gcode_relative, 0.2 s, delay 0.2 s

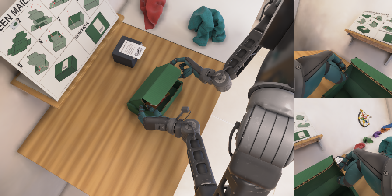R 381 -79 133, 75 45 -49, 59 -79 18, 31, tips 16 24 124, 25 73 126, 5 68 126, -10 41 60. L 406 136 130, 74 -49 -46, -61 -77 -17, 1, tips 20 -39 123, 25 -58 127, 6 -52 125, -10 -43 55. Base. Camera 161 483 1138, 23 -36 -91, -88 -47 -4

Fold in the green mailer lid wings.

T1 G91 G1 X-11.9 Y-14.1 Z9.9 A-2.2 B4.2 C2.2 S28.4
T1 M100 (thumb) -0.1 1.1 -0.1
T1 M100 (index) 0.2 -1.2 0.0
T2 G91 G1 X0.0 Y0.0 Z0.0 A0.0 B0.0 C0.0 S0.0
T2 M100 (index) 0.2 -1.0 -0.2
